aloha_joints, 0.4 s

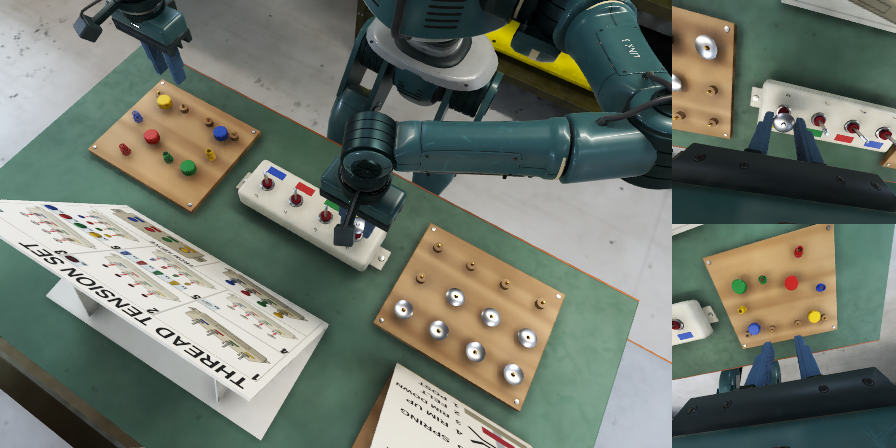R joints 122 63 -113 113 -75 90 -133, 404 -292 149, 0 0 -100, 1 -100 0, 30. L joints 106 31 -107 100 -77 79 -113, 452 109 87, -1 0 -100, 1 -100 0, 29. Torso joints 360. Base. Camera 734 225 706, -38 -21 -90, -53 85 3
[1.857, 0.538, -1.874, 1.753, -1.346, 1.383, -1.980, 0.27, 2.127, 1.108, -1.968, 1.977, -1.310, 1.578, -2.329, 0.27, 0.360, 0.000, 0.000, 0.000]

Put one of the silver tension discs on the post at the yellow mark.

[1.824, 0.535, -1.889, 1.755, -1.379, 1.354, -1.972, 0.20, 2.127, 1.108, -1.968, 1.978, -1.311, 1.578, -2.329, 0.27, 0.360, 0.000, 0.000, 0.000]
